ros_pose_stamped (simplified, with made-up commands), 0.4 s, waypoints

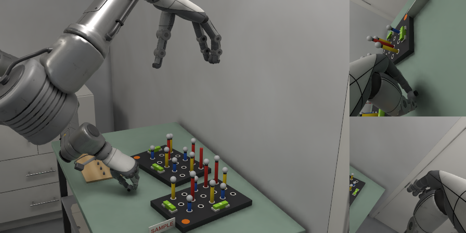R 538 -427 564, 0 0 -100, 100 0 0, 104, tips 9 -10 133, 25 112 135, 7 113 135, -11 113 131. L 554 30 26, 33 31 -89, -69 72 0, 5, tips 16 -35 134, 17 -64 135, 7 -48 68, -11 -46 60. Base. Camera 148 -1282 792, 37 86 -36, 92 -40 0
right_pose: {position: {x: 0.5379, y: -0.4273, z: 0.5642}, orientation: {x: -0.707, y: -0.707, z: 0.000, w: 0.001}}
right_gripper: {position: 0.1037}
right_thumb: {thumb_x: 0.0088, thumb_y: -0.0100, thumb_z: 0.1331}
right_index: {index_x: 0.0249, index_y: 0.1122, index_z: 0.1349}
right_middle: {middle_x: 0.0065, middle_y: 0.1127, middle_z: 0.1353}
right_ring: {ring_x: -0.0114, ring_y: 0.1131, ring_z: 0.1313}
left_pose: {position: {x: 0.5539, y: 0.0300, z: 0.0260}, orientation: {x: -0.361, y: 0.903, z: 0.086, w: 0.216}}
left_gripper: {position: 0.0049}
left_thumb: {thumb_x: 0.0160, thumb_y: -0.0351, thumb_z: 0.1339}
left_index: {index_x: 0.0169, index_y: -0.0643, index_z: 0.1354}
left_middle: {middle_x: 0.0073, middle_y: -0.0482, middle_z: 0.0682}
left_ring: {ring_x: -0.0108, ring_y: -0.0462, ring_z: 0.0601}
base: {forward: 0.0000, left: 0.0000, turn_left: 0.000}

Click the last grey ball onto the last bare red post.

right_pose: {position: {x: 0.5379, y: -0.4271, z: 0.5641}, orientation: {x: -0.707, y: -0.707, z: 0.001, w: 0.001}}
left_pose: {position: {x: 0.5537, y: 0.0309, z: 0.0178}, orientation: {x: -0.364, y: 0.900, z: 0.091, w: 0.222}}
left_gripper: {position: 0.0000}
left_thumb: {thumb_x: 0.0170, thumb_y: -0.0477, thumb_z: 0.1300}
left_index: {index_x: 0.0189, index_y: -0.0521, index_z: 0.1315}
left_middle: {middle_x: 0.0065, middle_y: -0.0485, middle_z: 0.0677}
left_ring: {ring_x: -0.0108, ring_y: -0.0454, ring_z: 0.0606}
